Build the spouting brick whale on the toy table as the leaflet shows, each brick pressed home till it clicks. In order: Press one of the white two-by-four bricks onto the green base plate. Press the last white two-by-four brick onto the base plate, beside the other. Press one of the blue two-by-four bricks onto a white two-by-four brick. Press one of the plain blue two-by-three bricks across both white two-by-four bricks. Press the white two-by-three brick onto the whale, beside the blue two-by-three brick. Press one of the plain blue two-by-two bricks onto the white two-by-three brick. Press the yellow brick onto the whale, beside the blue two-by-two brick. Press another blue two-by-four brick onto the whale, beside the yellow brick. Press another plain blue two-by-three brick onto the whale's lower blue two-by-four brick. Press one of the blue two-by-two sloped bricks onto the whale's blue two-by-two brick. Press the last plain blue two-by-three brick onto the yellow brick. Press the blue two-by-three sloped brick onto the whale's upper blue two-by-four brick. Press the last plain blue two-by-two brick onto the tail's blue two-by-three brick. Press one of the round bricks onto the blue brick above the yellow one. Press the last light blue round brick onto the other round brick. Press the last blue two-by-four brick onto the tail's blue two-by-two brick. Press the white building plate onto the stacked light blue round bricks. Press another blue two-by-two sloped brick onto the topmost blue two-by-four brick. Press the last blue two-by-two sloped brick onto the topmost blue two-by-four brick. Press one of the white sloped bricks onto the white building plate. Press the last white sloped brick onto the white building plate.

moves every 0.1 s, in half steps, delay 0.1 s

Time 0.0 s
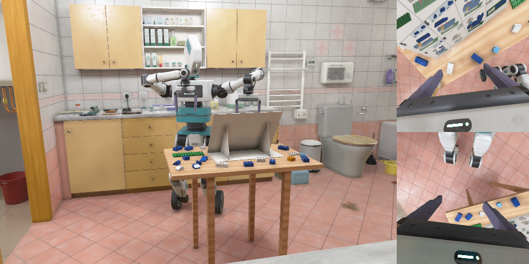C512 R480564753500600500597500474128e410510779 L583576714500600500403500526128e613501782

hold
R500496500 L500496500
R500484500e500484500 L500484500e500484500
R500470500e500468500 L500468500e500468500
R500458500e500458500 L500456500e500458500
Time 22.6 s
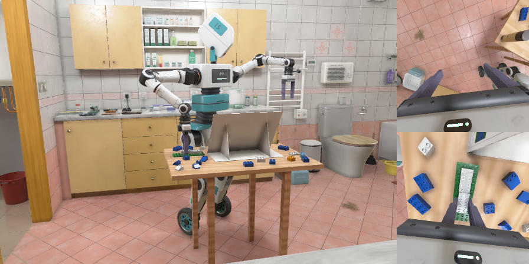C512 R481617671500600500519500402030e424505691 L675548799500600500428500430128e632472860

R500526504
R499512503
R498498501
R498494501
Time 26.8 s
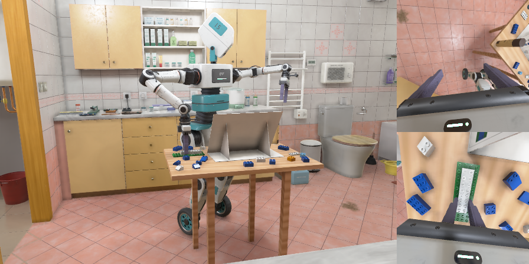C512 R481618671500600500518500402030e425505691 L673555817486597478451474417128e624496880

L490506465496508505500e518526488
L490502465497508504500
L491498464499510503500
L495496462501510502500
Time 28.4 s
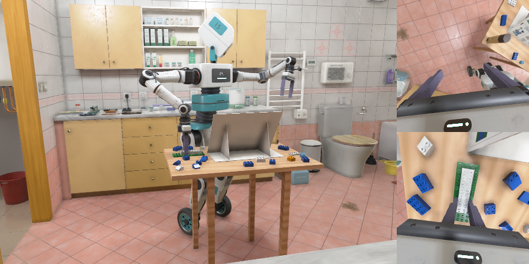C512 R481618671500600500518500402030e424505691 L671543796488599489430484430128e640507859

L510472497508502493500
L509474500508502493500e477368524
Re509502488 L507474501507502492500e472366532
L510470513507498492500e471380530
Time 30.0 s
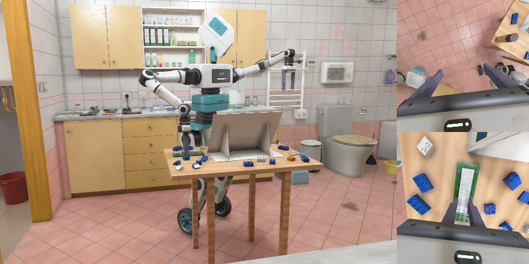C512 R481618671500600500518500402030e424505691 L675530798500600500428500430128e638485859

hold
L499500494
hold
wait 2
R498512501
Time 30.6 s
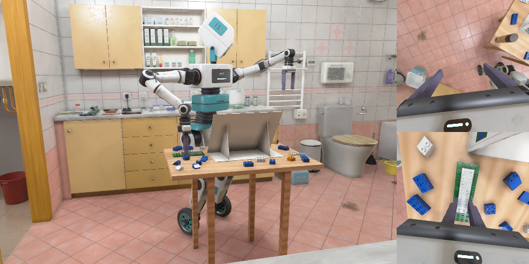C512 R481618671500600500518500402030e424505691 L675530797500600500428500430128e638485859

R500502500500500500516
R500500500
hold
hold
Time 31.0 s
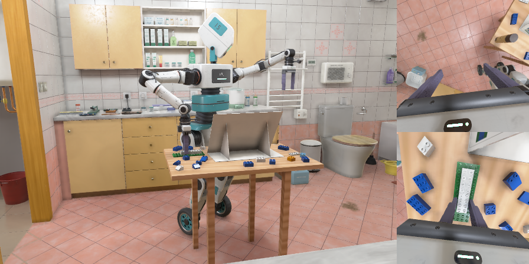C512 R481618671500600500519500402046e424505691 L675530797500600500428500430128e638485859

L500502500500500500460
R500492500 L500512500500500500460
R500478500 L500528500500500500460
R500458500 L499548498500500500460
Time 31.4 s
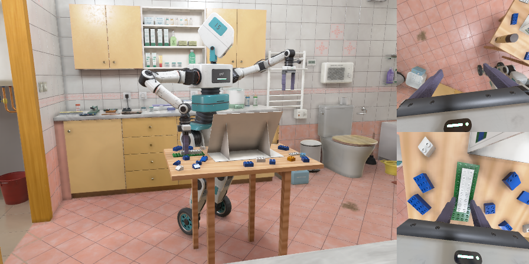C512 R481616671500600500518500402046e424505692 L675532797500600500428500430115e638485859

R500442500 L501560497500500500460
R500434500 L499552498500500500460
R500436500 L500536500500500500460
R500454500 L500518500500500500475
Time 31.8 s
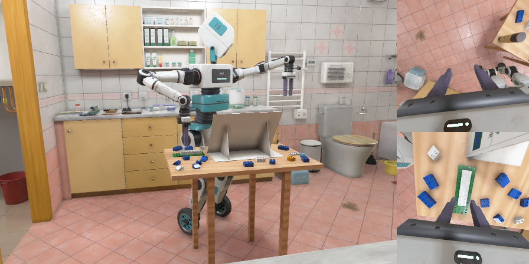C512 R481603671500600500518500402046e419503698 L675543797500600500428500430060e638489860

R500472500
R500488500
hold
hold
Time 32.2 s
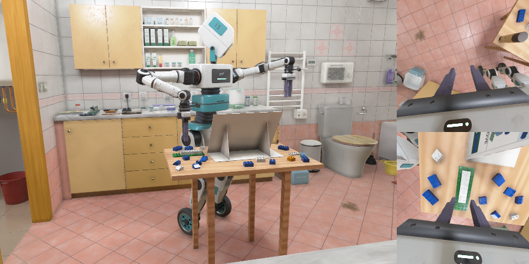C512 R481598671500600500518500402046e417503701 L675544797500600500428500430048e638490861

hold
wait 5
L501502502
hold
hold
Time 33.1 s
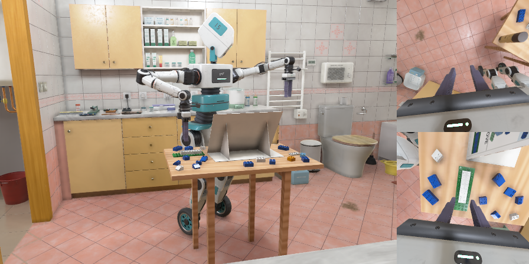C512 R481598671500600500518500402046e417503701 L675545797500600500428500430046e638490861

hold
B500500498
B500500492
B500500483
B500500474
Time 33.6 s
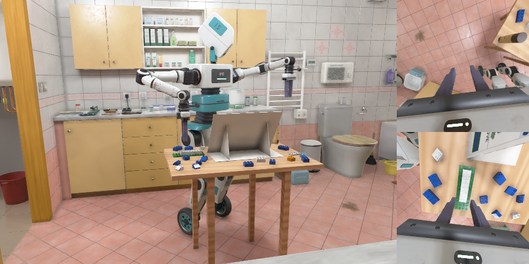C512 R479598672500600500517500401046e416503702 L675545794500600500427500431046e639490860

R497500499 B500500466
L499500498 B500500458
B500500451
B500500444
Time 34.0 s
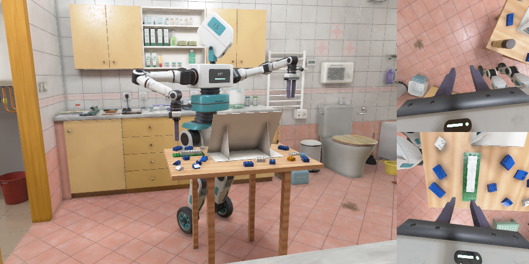C512 R465598677500600500506500400046e408503713 L674545776500600500420500440046e645490847

B500500438
R498500501500502500500 L499498498 B500500432
B500500428
B500500425
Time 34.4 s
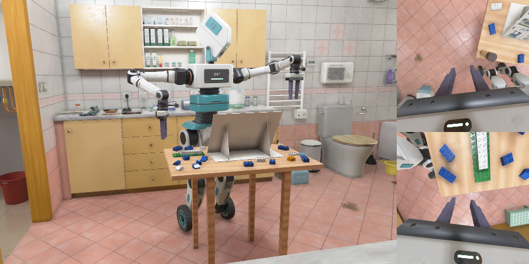C512 R444598690500600500485500401046e395503736 L668544746500600500410500457046e653489822

B500500422
B500500420
B500500419
B500500419
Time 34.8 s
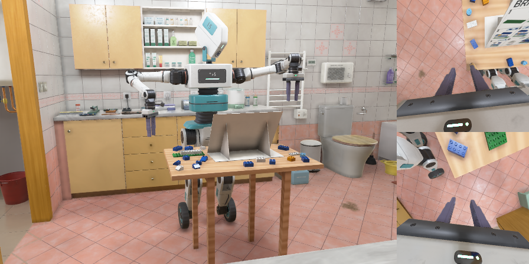C512 R422598711500600500462500408046e386503767 L653544711500600501402500480046e657489789

B500500421
B500500423
B500500426
B500500430
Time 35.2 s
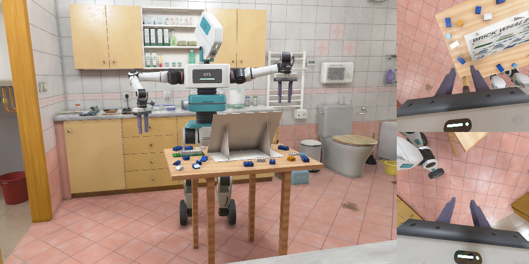C512 R405598737500600500441500420046e384503800 L630544682500600501400500504046e652489756

B500500435
B500500440
B500500447
B500500454
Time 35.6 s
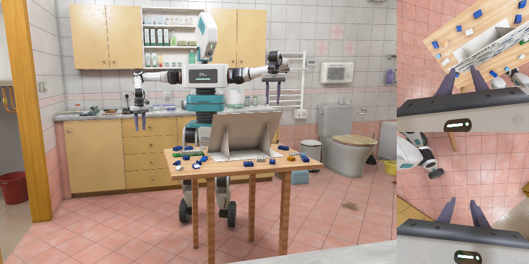C512 R397598760500600500426500433046e388503827 L606544662500600500403500523046e642489730

R502500499 B500500462
L503502501 B500500470
B500500478
B500500487
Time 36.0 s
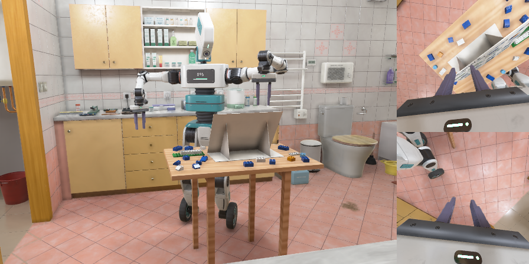C512 R394598773500600500419500441046e393503843 L592545653501600500406500534046e634489715

R499500498500498500500 L503500501
hold
hold
hold
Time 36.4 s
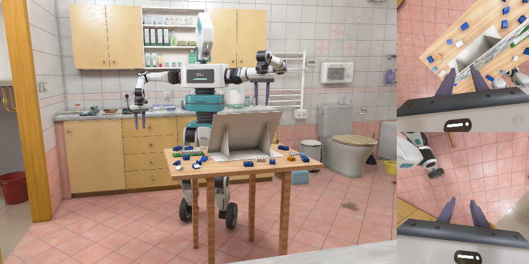C512 R394598775500600500419500442046e395503845 L590545653500600500406500535046e632490713

L501498502
L500492509
L502488520500496500500
L505494543500490500500
L511504565501484502500
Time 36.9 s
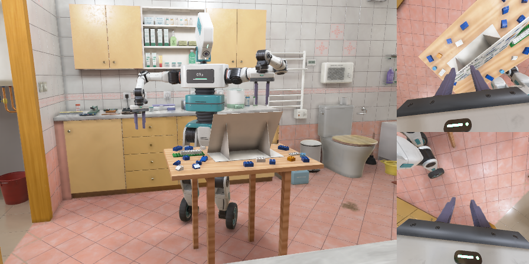C512 R394598775500600500419500442046e394503845 L590543655500600500406500534046e634490714

L524522580502476503500
L537540587502470503500
L544552583501470502500
L548560574502470503500
